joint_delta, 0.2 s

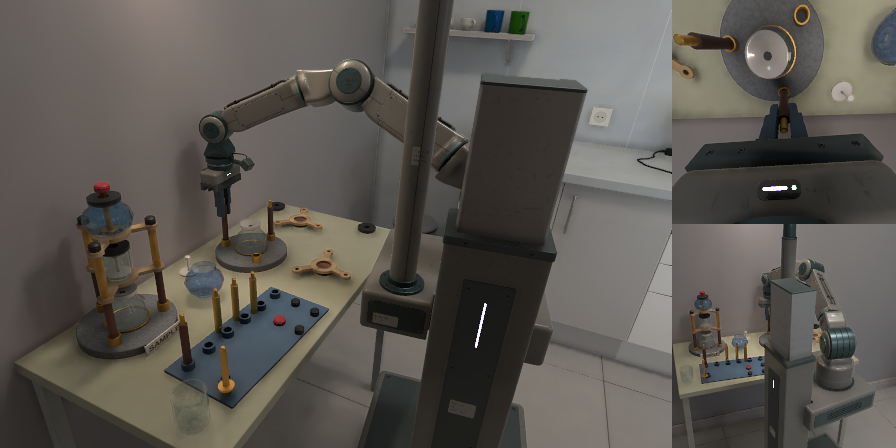R joints -73 57 27 63 -24 65 14, 108 657 123, 0 -1 -100, -100 9 0, 14. Torso joints 396. Base. Camera -848 70 622, 86 25 -44, 30 -95 4

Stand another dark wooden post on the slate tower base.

R499504499500499496501486 B500500500
